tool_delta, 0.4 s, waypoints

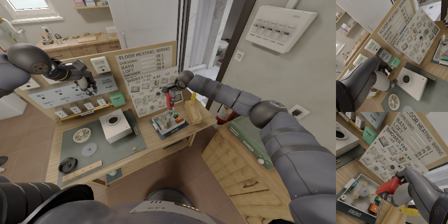R 16 476 507, 3 100 2, -54 0 84, 35, tips 24 22 124, 20 73 126, 4 71 125, -13 64 121, -28 67 109. L -338 330 394, 0 100 0, 0 0 -100, 6, tips 15 -32 124, 16 -62 126, 7 -44 74, -10 -40 66, -22 -39 59. Base. Head 8 50. Camera 717, 0 77 64, 100 0 0

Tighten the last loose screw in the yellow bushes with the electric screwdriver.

R499499508501500500485t499530490i500480495m501491497r500498500l500500500 L500499501501500501501t500500500i500502500m500500500r500500499l500500500 B500500500
